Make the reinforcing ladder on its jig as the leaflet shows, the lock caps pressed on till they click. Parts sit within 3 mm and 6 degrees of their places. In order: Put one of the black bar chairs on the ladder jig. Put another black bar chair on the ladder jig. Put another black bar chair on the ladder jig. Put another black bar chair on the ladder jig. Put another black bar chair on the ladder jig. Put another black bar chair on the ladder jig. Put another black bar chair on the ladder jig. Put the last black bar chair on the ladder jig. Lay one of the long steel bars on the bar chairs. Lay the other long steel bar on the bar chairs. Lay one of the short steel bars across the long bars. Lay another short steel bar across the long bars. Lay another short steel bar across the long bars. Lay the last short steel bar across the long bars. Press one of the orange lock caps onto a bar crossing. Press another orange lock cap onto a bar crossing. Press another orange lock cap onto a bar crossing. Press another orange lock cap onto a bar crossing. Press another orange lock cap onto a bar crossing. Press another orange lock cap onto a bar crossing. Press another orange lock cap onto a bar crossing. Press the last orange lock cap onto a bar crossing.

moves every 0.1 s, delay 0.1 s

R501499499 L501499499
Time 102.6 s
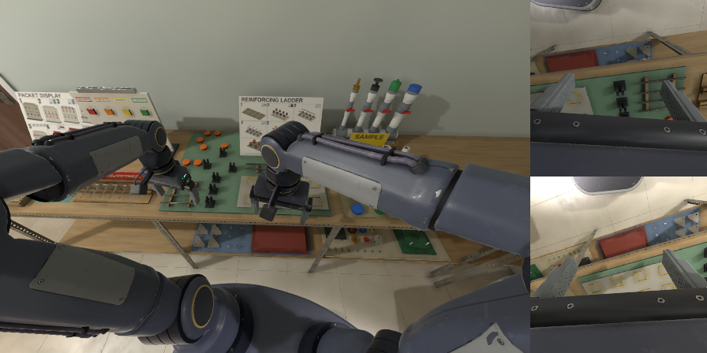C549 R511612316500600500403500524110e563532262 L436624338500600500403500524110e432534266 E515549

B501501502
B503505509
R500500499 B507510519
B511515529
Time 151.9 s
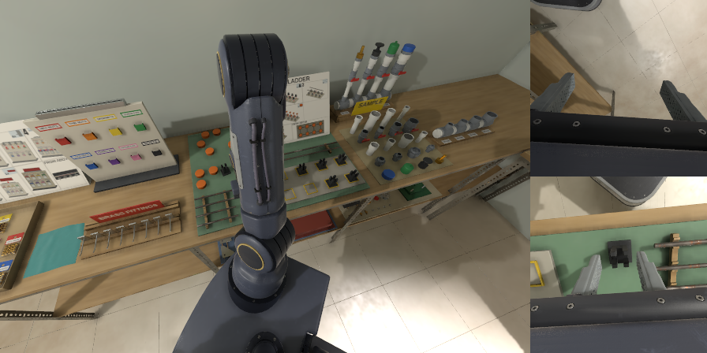C554 R489668339505598483405500470044e498536326 L388623185500600500460500408110e458533169 E434554

R499507501
R498515501500499500500
R499521501
R500520500
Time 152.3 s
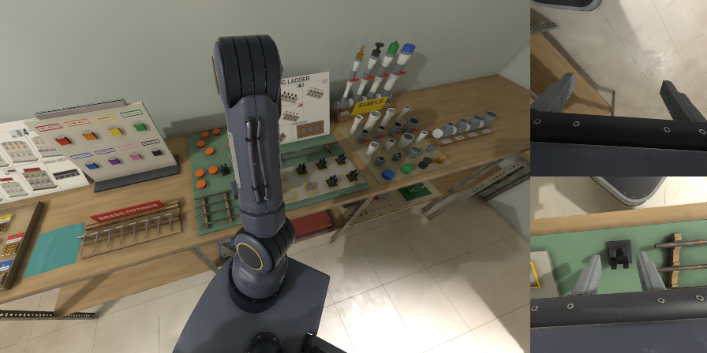C554 R488672339505598483405500470044e492540331 L388623185500600500460500408110e458533169 E434554

R500517499
R500512499
R501506500
hold
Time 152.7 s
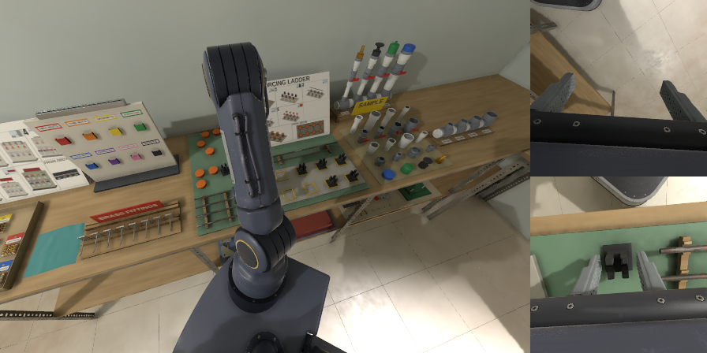C554 R488679339505598483405500470044e489544336 L388623185500600500460500408110e458533169 E434554

hold
R500499499500500500460
R500500499500500500460
R501500499500500500460
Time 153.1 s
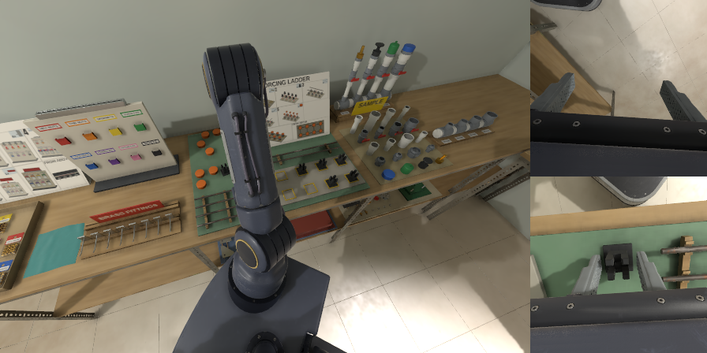C554 R488679339505598483405500469044e488544336 L388623185500600500460500408110e458533169 E434554

R501500500
R501499500500500500460
R500499500500500500472
R501497500
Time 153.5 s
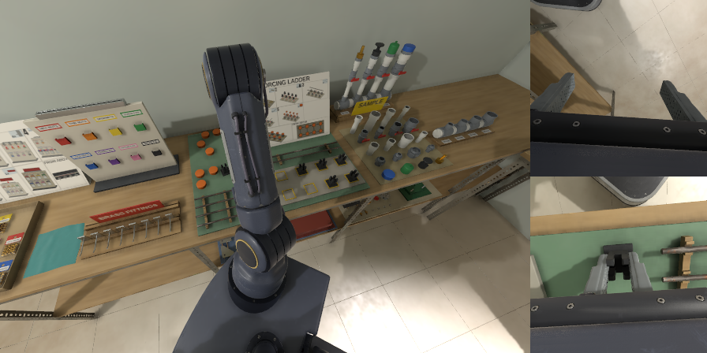C554 R488679339505598483405500469024e488544336 L388623185500600500460500408110e458533169 E434554

R502486500
R505472501
R515464505501500500500
R528465510502500499500
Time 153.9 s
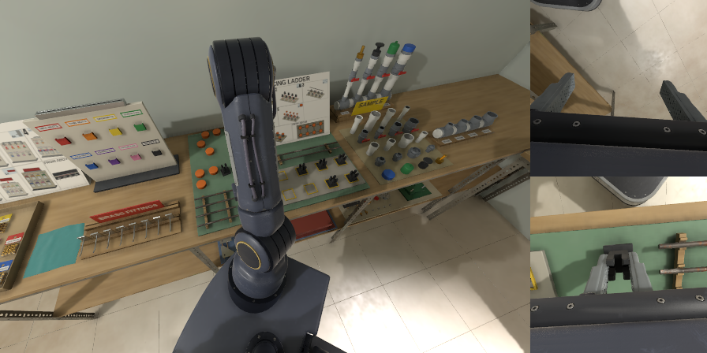C554 R491669340505599484405500469024e497537327 L388623185500600500460500408110e458533169 E434554

R540475515502500498500
R547488519502500498500
R550496520503500498500
R551499520503500498500
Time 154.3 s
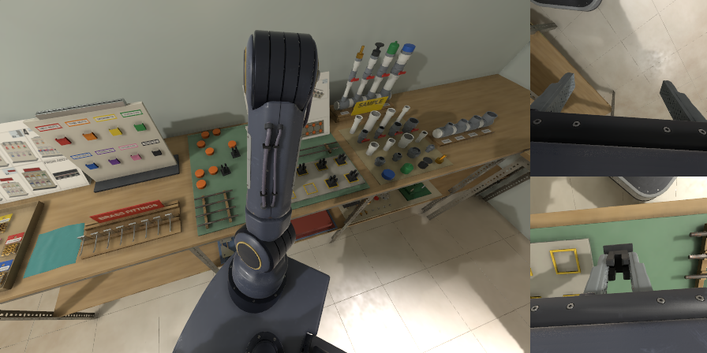C554 R508662348507599487405503470024e508534321 L388623185500600500460500408110e458533169 E434554

R551500520503500498500
R550501520503500498500
R551504520503500498500
R551507520503500498500
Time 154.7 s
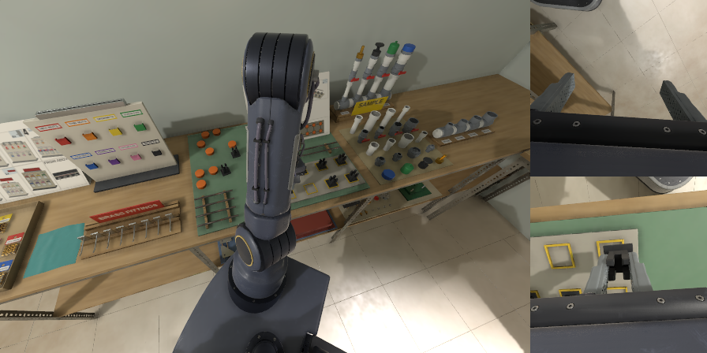C554 R529663356509599491405506470024e507537327 L388623185500600500460500408110e458533169 E434554

R549513519503500498500
R546517518503500498500
R538519515
R527516511502500499500
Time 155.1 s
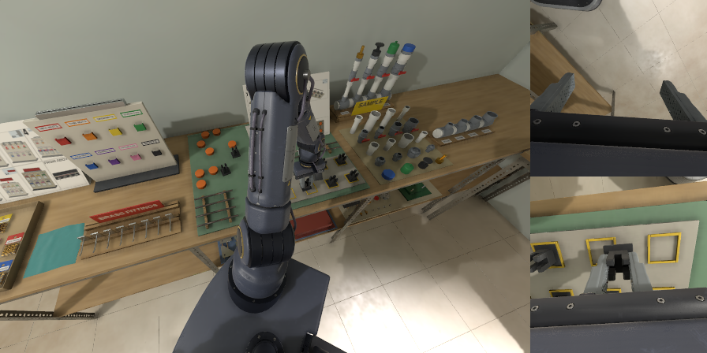C554 R547670364511599494405509470024e508545340 L388623185500600500460500408110e458533169 E434554

R515510505502500499500
R505503501
hold
hold
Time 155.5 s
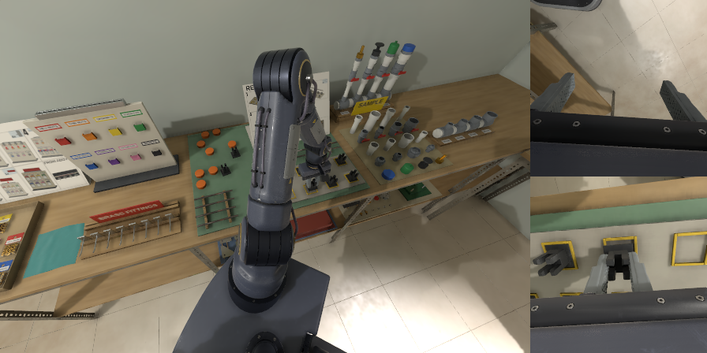C554 R551672365512599496405510471024e510548343 L388623185500600500460500408110e458533169 E434554

R500503500
R500507500499500500500
R500508499
R500506499
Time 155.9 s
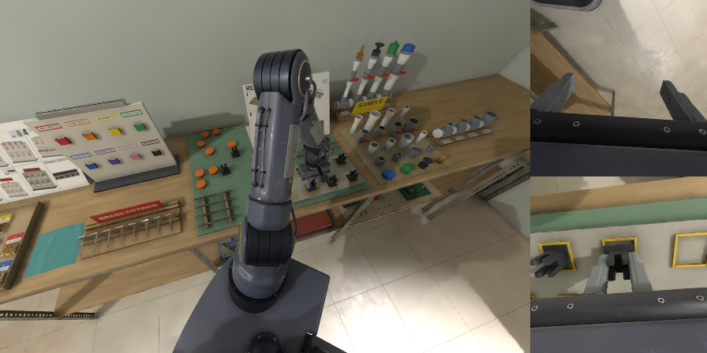C554 R551675365512599495405510470024e510550345 L388623185500600500460500408110e458533169 E434554

R499503498499500501500
R499502497497500502500
R500503498493500504500
R500504500490500506500
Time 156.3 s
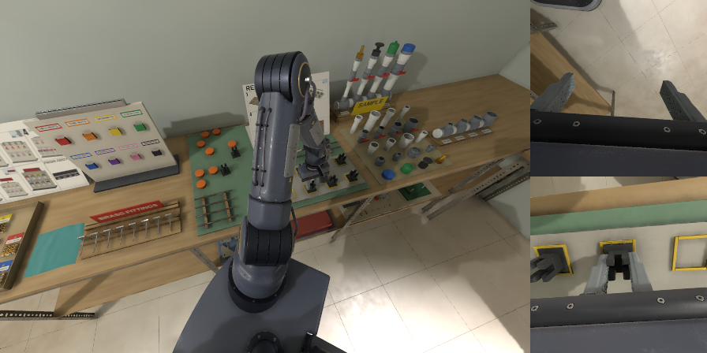C554 R551676365509599490405506470024e511552347 L388623185500600500460500408110e458533169 E434554

R500503500492500504500
hold
R499500499499500500500
hold
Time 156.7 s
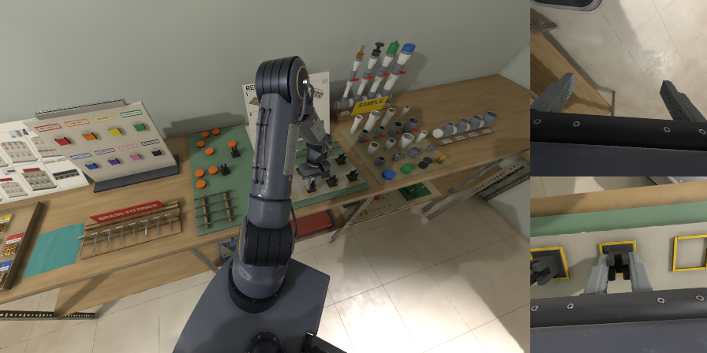C554 R551677365506598483405501470024e511555350 L388623185500600500460500408110e458533169 E434554

hold
R499500499500500501520
hold
hold
hold
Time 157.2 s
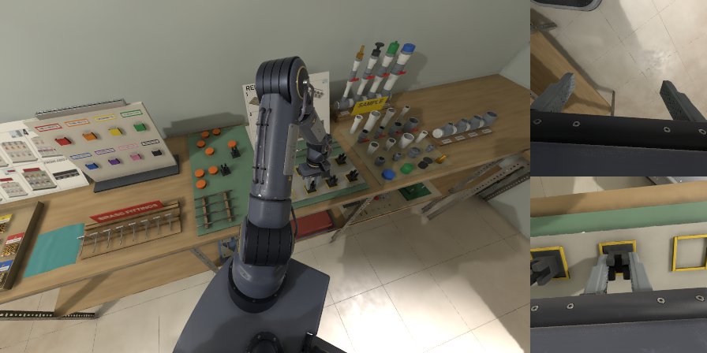C554 R550677365505598483405500470036e511555350 L388623185500600500460500408110e458533169 E434554

hold
R501499500
R500497500
R497485502501500500500
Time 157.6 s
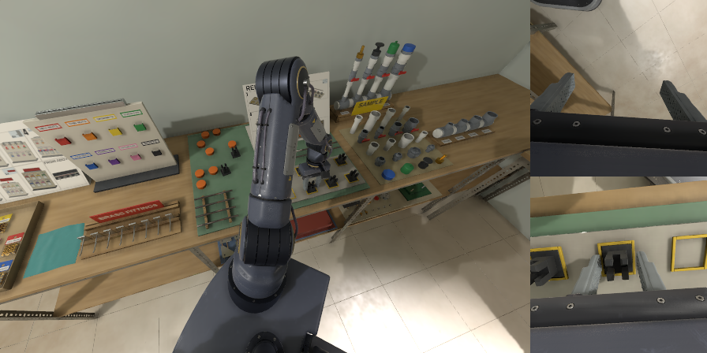C554 R550677365505598483405500470044e511555350 L388623185500600500460500408110e458533169 E434554

R491472505
R478469513502500500500
R464476521502499501500
R455487527503499501500
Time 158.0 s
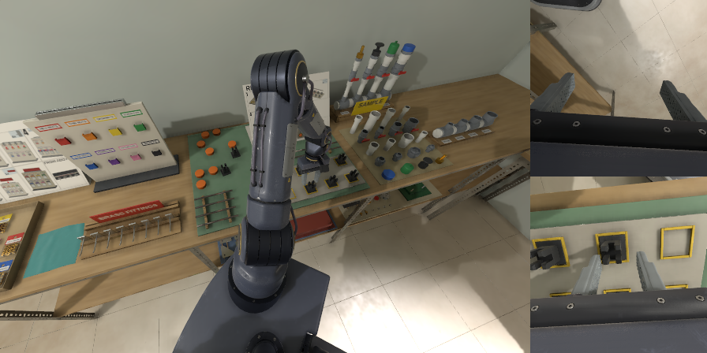C554 R544667369505599485405500470044e507547343 L388623185500600500460500408110e458533169 E434554

R453495528503499501500
R453499528e480502503
R452500529502500501500e478505505
R453500528503500501500
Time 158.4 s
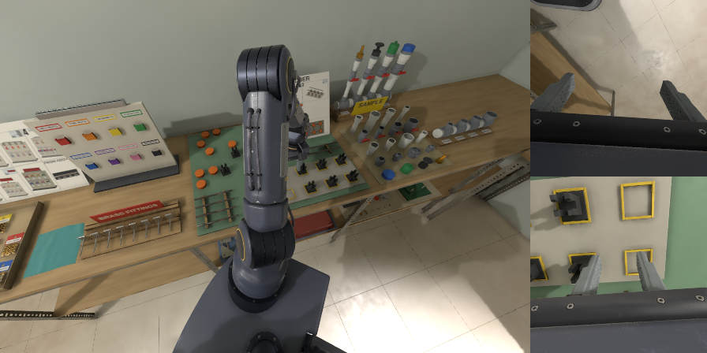C554 R524665381504599488405500468044e499547343 L388623185500600500460500408110e458533169 E434554

R453500528503499501500
R452499528503499502500
R453499528503499502500
R453499529503499501500
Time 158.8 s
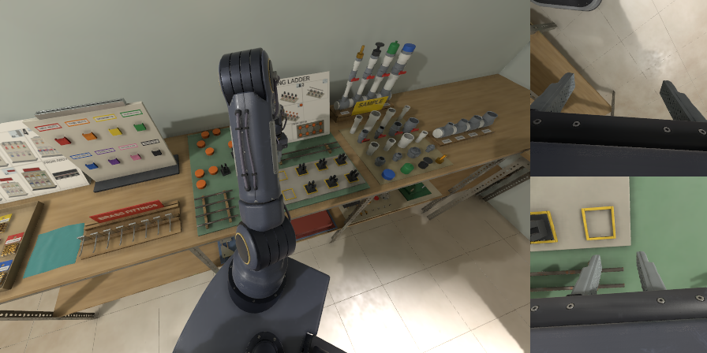C554 R505665392503600492405500468044e491550345 L388622185500600500460500408110e458533169 E434554

R451500529503499501500
R452501528503500501500
R453501528503500501500
R453503528503499501500
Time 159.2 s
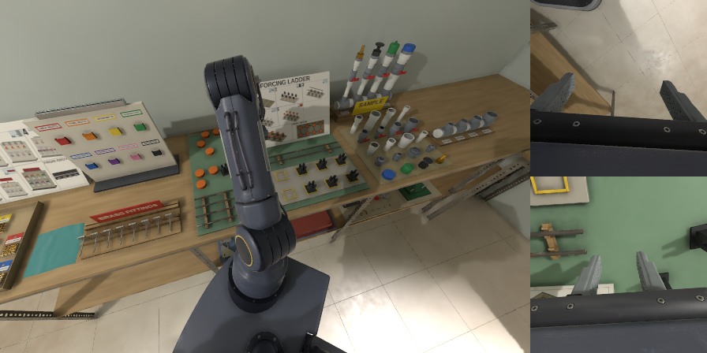C554 R485665404502600495406500467044e482556348 L388623185500600500460500408110e458533169 E434554

R454505527503499501500
R461506523503500501500
R472505517502500501500
R484502509
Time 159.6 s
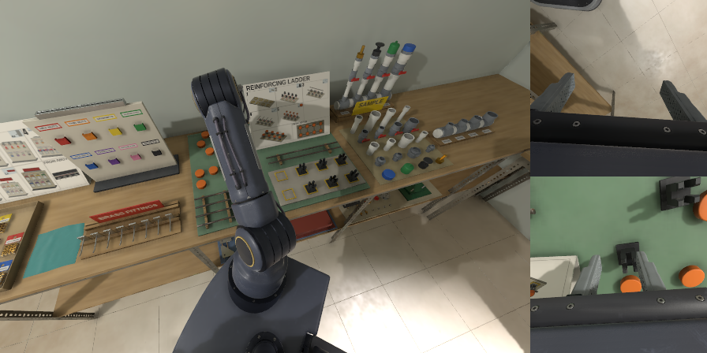C554 R467668414501600499406501467044e474564352 L388623185500600500460500408110e459533169 E434554

R495500503
R500499500501500501500
hold
hold
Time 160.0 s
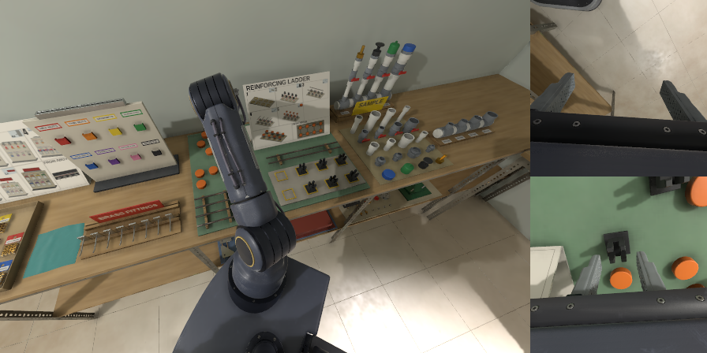C554 R464668416500600500406500466044e474565352 L388622185500600500460500408110e459533169 E434554

hold
hold
R502499499
hold
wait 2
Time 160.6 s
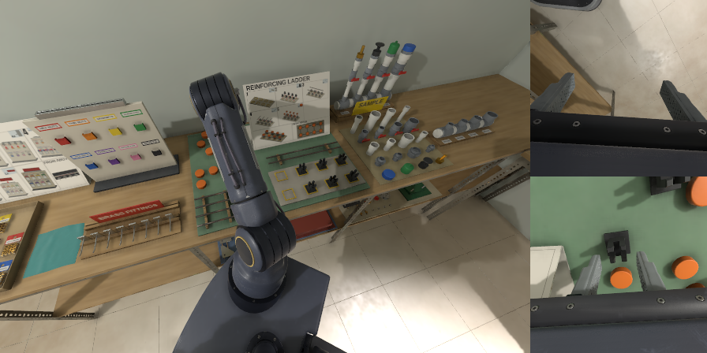C554 R464668416500600500406500466044e474565352 L388622185500600500460500408110e458533169 E434554

R501507499500497500500
R502515499500494500500e495509505
R502520499500495500500e495512506
R501520499
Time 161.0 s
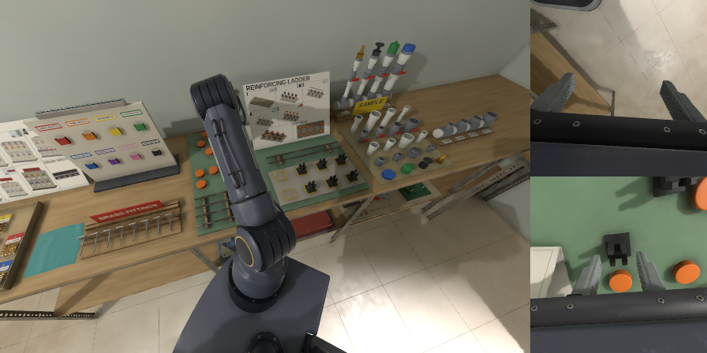C554 R465672416500600500408500461044e472568354 L388623185500600500460500408110e458533169 E434554

R501517499
R500511499
R500505499
hold
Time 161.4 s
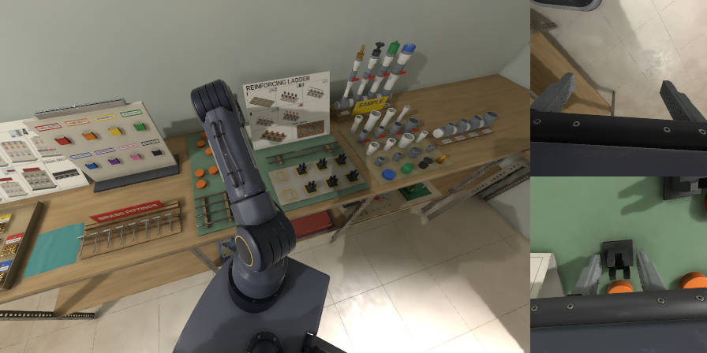C554 R465679416500600500408500461044e472571355 L388622185500600500460500408110e459533169 E434554

hold
R501499500500500500460
R500499500500500500460
R500499499500500500460
hold
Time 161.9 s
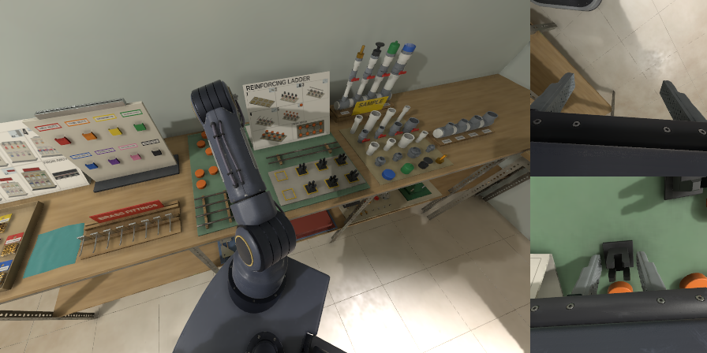C554 R464679416500600500408500461042e472571355 L388622185500600500460500408110e459533169 E434554

R501499499500500500465
hold
R502490499
R504475498
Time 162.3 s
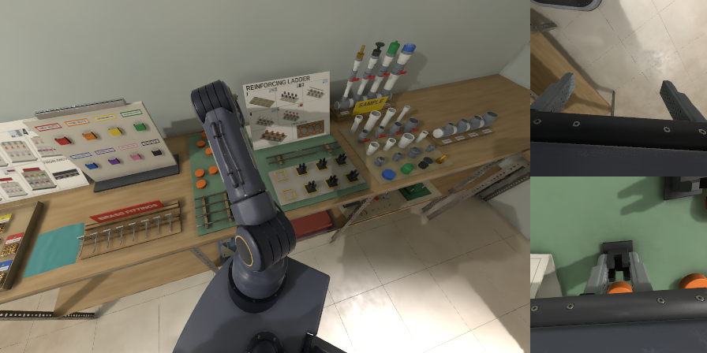C554 R465679416500600499408500461024e472570355 L388622185500600500460500408110e459533169 E434554

R512463492501500500500
R524461483502501499500
R537469475503502498500
R545484471503503499500
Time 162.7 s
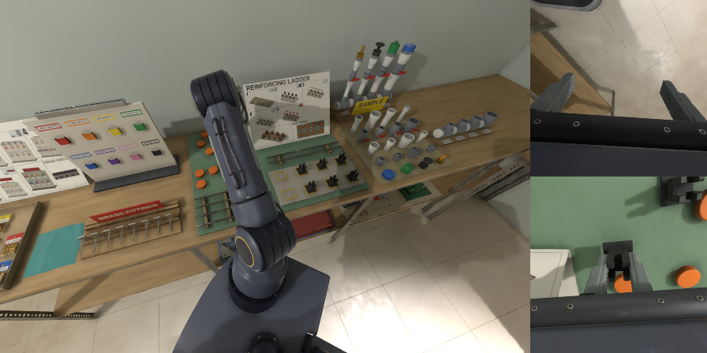C554 R471665412501600502408501462024e478557347 L388622185500600500460500408110e459533169 E434554

R550495469503503499500
R550499468503502498500
R551500467503502498500
R550502467502503498500
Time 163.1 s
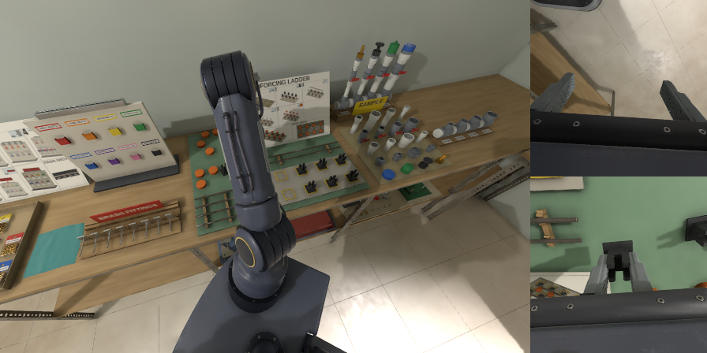C554 R491663399503600507406505465024e489547340 L388622185500600500460500408110e458533169 E434554

R549507469502503498500
R547514470503502498500
R542518473503502499500
R534519478502502499500
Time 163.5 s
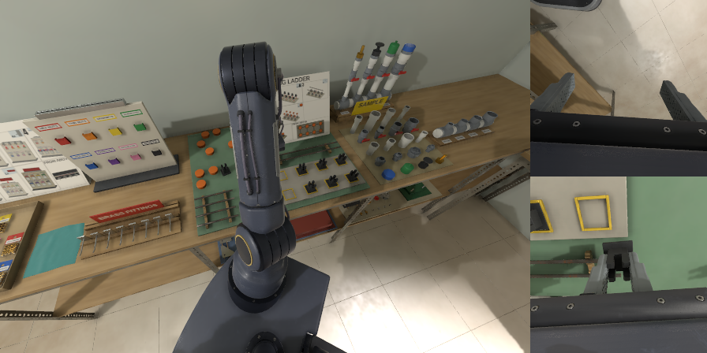C554 R511667387505599510405508468024e498544339 L388622185500600500460500408110e458533169 E434554

R523515485
R510508493501501499500
R503501498
hold
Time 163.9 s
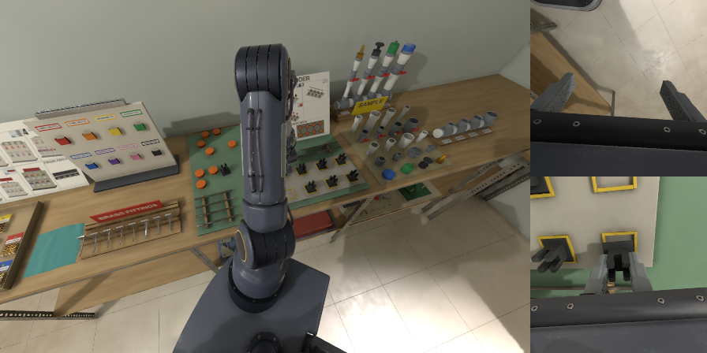C554 R519672382506599512405510471024e501545340 L388622185500600500460500408110e458533169 E434554

hold
R500504499
R500507499
R500508499
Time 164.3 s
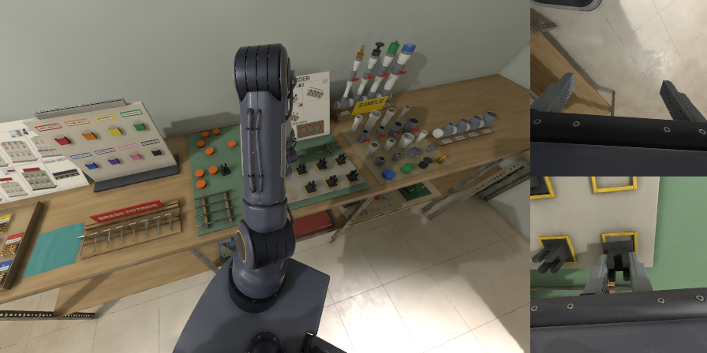C554 R519673382507599512405510471024e501546341 L388622185500600500460500408110e458533169 E434554

R500506499
R500504498499499501500
R499502497497499502500
R500502499493500504500
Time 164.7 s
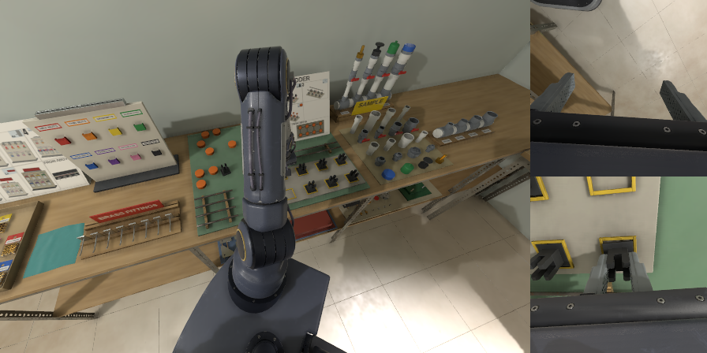C554 R519676382506599511405509470024e502548343 L388622185500600500460500408110e458533169 E434554

R501504500489500506500
R501503500491500505500
hold
R500500499
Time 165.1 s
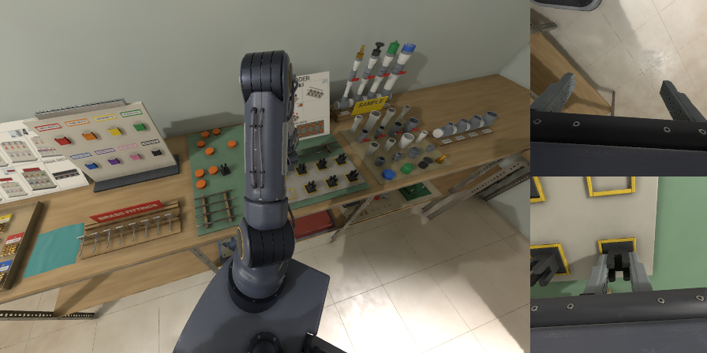C554 R519677382500600500405500470024e503550346 L388622185500600500460500408110e458533169 E434554

hold
R500500499500500500520
hold
hold
hold
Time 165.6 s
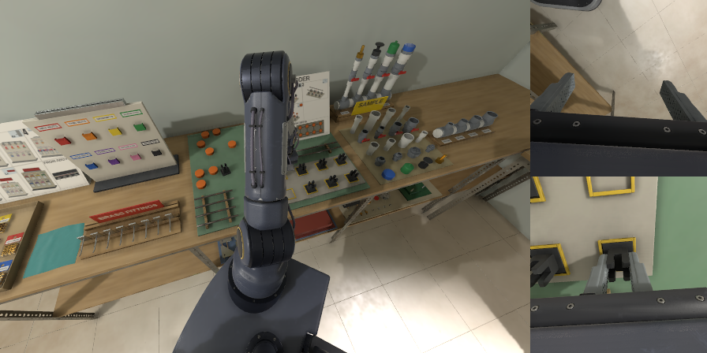C554 R519677382500600500405500470025e503550346 L388622185500600500460500408110e458533169 E434554

hold
hold
R500496500
R500484500501499500500
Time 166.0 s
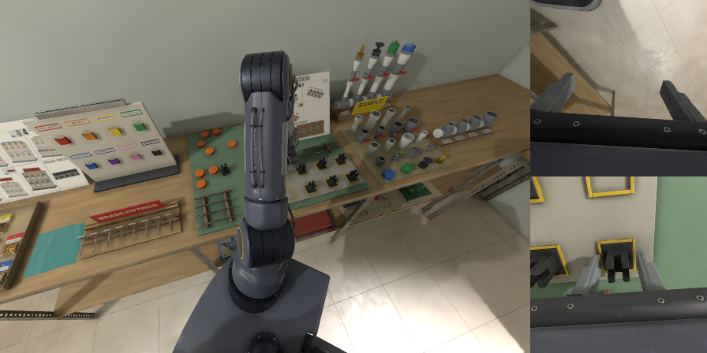C554 R519677382500600500405500470044e503550346 L388622185500600500460500408110e458533169 E434554

R496471501502498501500
R481470502503497501500
R463477504503497501500
R449488506503496501500e483491488
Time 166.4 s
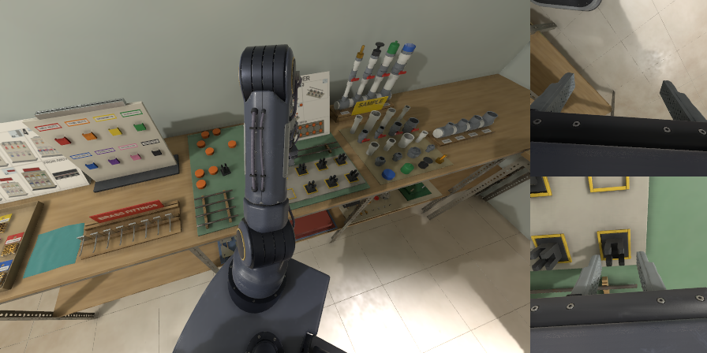C554 R514667383499600503406500467044e502543338 L388622185500600500460500408110e458533169 E434554

R445495507504496502500
R445499507504496502500
R444500506504496502500
R443499507504496502500
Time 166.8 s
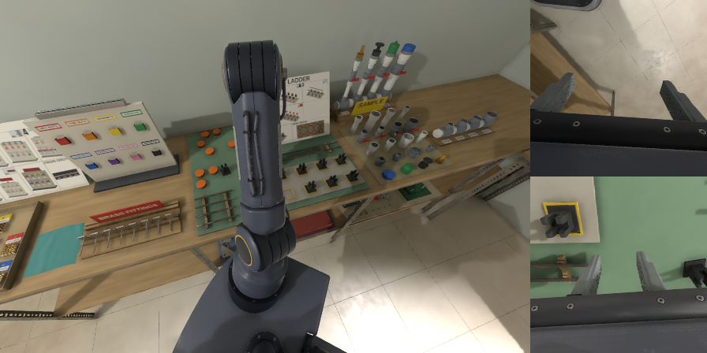C554 R492665385496600508408500462044e494543336 L388623185500600500460500408110e458533169 E434554

R443500507503496502500
R444501507504497502500
R446503506504497502500
R453506505503497501500
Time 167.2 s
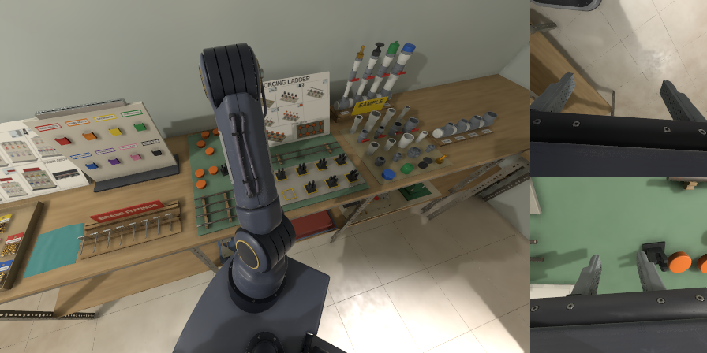C554 R468666388494599513410500457044e483545336 L388623185500600500460500408110e458533169 E434554

R466507504502497501500
R481505502
hold
R500499499
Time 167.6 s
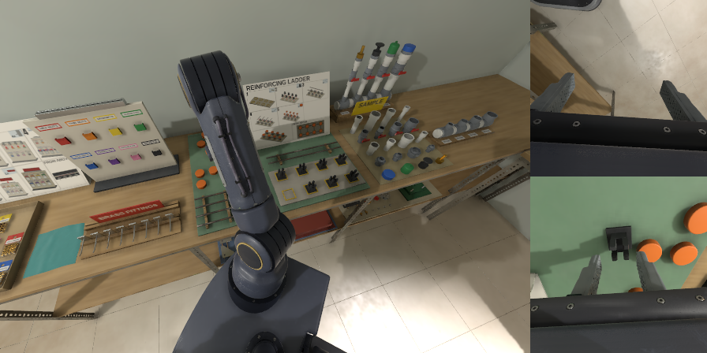C554 R456668389492599515411500454044e477548337 L388623185500600500460500408110e459533169 E434554

hold
R500501500
R501507500
R501513500
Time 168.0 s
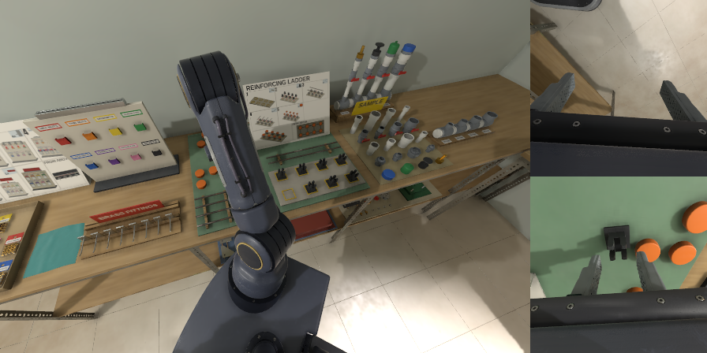C554 R455669390492599515411500454044e477548337 L388623185500600500460500408110e458533169 E434554

R501517500
R500516501501500500500
R500513500
R500510499
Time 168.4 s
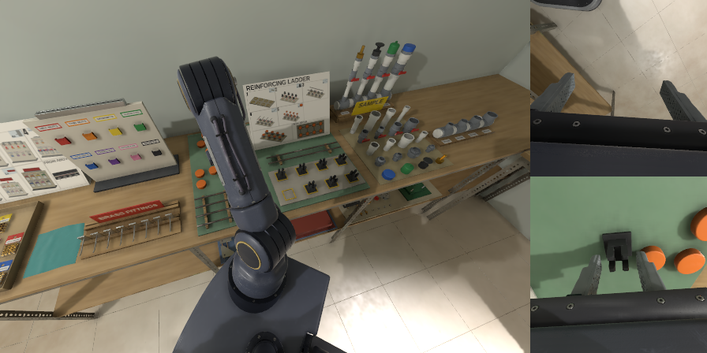C554 R455676390492598515411500454044e475552341 L388623185500600500460500408110e458533169 E434554

R501505499
hold
hold
R501499500500499500460
R501499500500500500460
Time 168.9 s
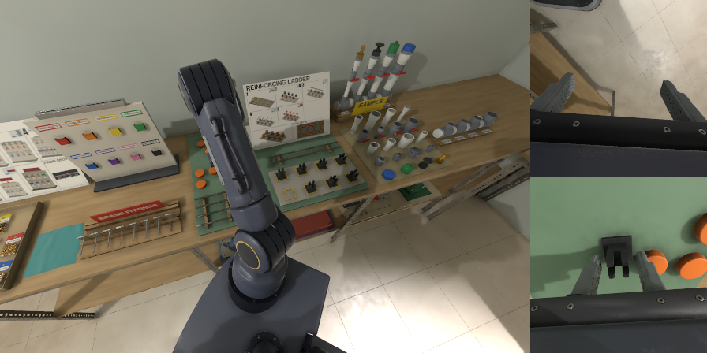C554 R455677390492598515411500454044e474553342 L388623185500600500460500408110e458533169 E434554

R501499500500500500460
R500499499500500500460
hold
hold
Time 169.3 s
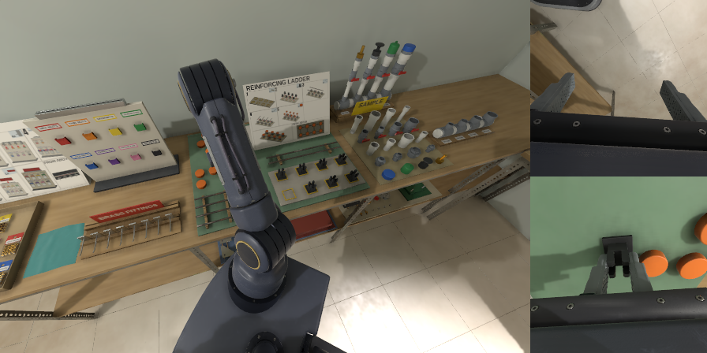C554 R455677390492599515411500454024e474553342 L388623185500600500460500408110e458533169 E434554

R501497499
R503483498
R508468497
R521461491501501500500
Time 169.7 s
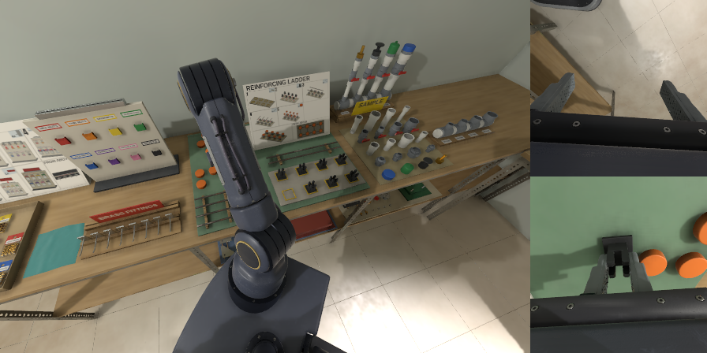C554 R456673389492598515411500454024e477549338 L388623185500600500460500408110e459533169 E434554

R535465484502503499500
R546477478503504499500
R551491476503504499500
R555498475502504499500
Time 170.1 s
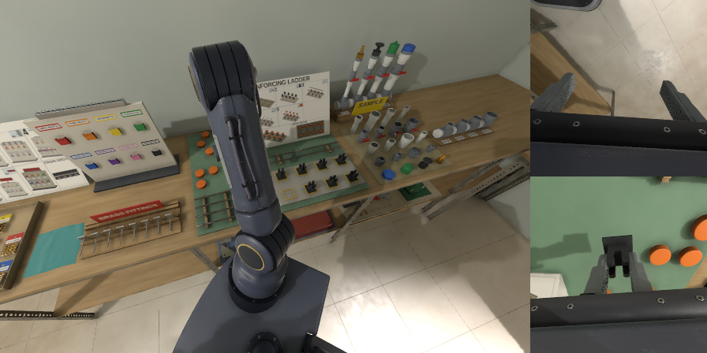C554 R470661383493598519410502457024e490539329 L388623185500600500460500408110e458533169 E434554

R557499475502504498500
R555500476502503498500
R555500475503503498500
R555502475503504499500
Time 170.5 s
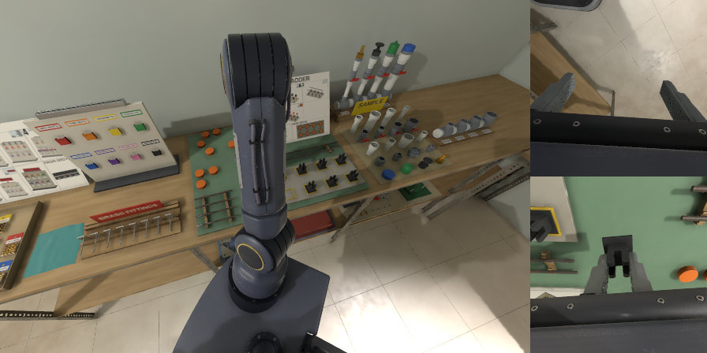C554 R493661373496597523408505462024e504535322 L388623185500600500460500408110e458533169 E434554

R552504476502504499500
R539506482501503499500
R526506488501502499500
R518507493501501499500
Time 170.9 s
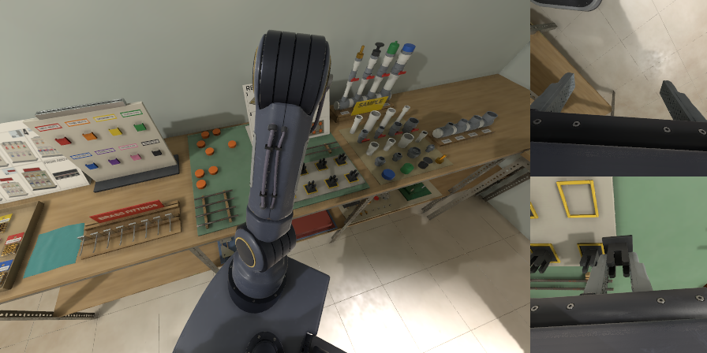C554 R511663365498597526406507467024e511534320 L388623185500600500460500408110e458533169 E434554

R517507493501501499500
R517507493
R517506492501501500500
R515507492501501500500
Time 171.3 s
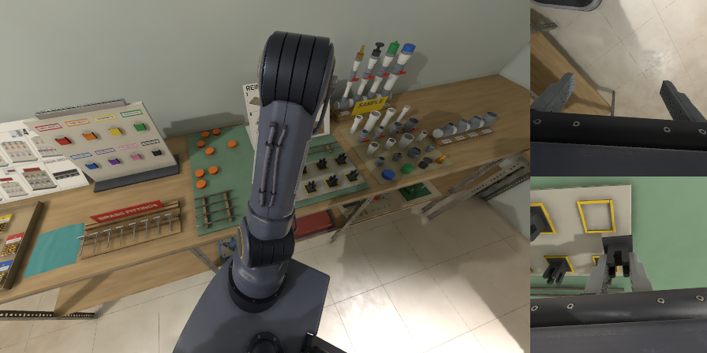C554 R518665362500596527406509468024e514535322 L388623185500600500460500408110e458533169 E434554

R513508493501501500500
R512508494e508505509 Le500501500
R512508494501501500500
R514509495501501499500
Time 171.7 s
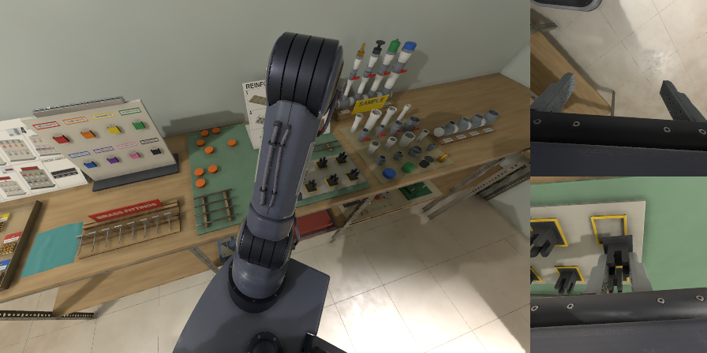C554 R523667360500596528405508469024e517536323 L388622185500600500460500408110e458532169 E434554

R512512496
hold
hold
hold
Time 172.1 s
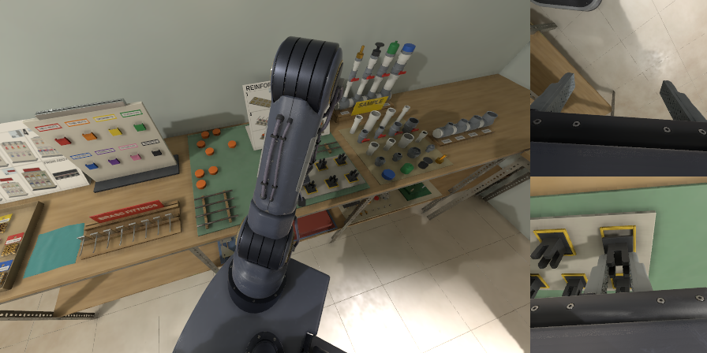C554 R526671359501596528405509470024e517538327 L388623185500600500460500408110e458533169 E434554

hold
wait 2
R500500500
hold
hold
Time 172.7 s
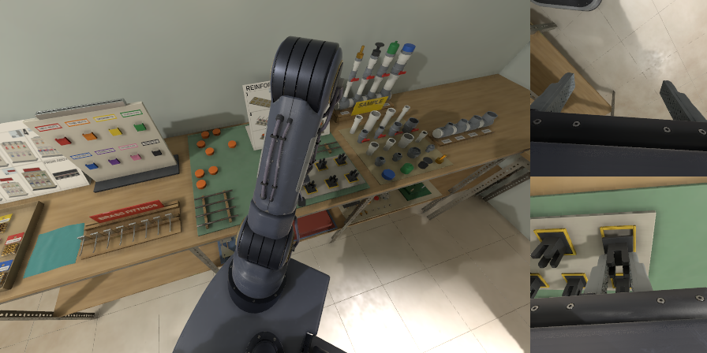C554 R526671359501596528405510470024e517538327 L388623185500600500460500408110e458533169 E434554

hold
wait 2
Re493500502
hold
Re490500504
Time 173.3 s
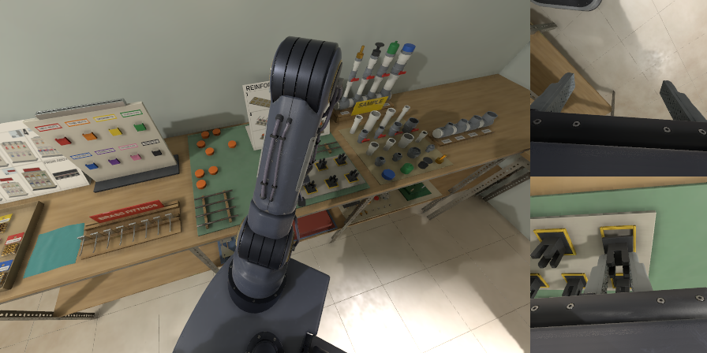C554 R526671359501596528405510470024e516538328 L388622185500600500460500408110e458533169 E434554

hold
Re490501505
Re489501505
Re488501505
